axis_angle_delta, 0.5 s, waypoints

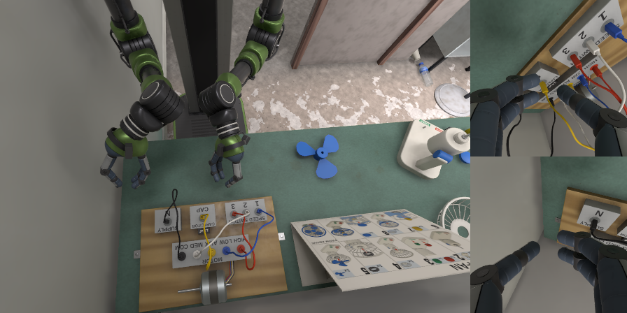R 551 -236 193, 58 -29 -76, -8 91 -40, 20, tips 0 -19 145, 12 19 147, -12 18 147. L 560 18 128, 57 -19 -80, 72 59 37, 20, tips 0 19 145, 12 -19 147, -12 -18 147. Base. Camera 717 -11 776, -33 10 -94, 13 99 6

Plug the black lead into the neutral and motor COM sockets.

done
